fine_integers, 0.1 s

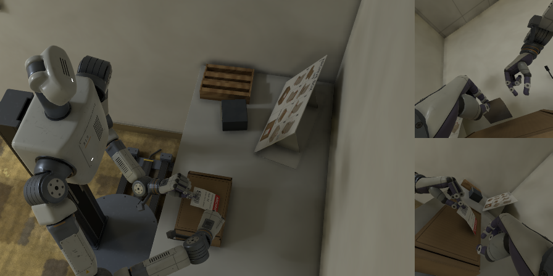R 525 -85 147, 5 30 -95, 16 94 31, 6, tips 15 31 125, 15 62 125, 6 44 74, -10 40 66, -21 39 59. L 442 11 143, 97 -13 -22, -24 -12 -96, 0, tips 15 -39 124, 17 -49 125, 6 -45 62, -10 -43 56, -22 -42 51. Camera 686 -720 1793, -13 51 -85, 98 20 -3
52546,-8535,14722,2543,30690,4830,634,1490,3119,12453,1539,6155,12509,649,4352,7441,-974,3991,6629,-2150,3907,5921,44193,1074,14278,-14342,13998,-12788,0,1523,-3919,12399,1695,-4936,12488,633,-4524,6246,-1043,-4256,5585,-2226,-4221,5097

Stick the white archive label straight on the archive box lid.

52579,-8402,14722,2543,30691,4833,618,1464,3113,12421,1499,6206,12515,646,4342,7440,-977,3996,6596,-2096,3890,5893,44331,1036,13577,-14344,14005,-12788,0,1801,-5114,11998,1795,-4429,12186,637,-4448,6321,-1063,-4276,5574,-2187,-4221,5080
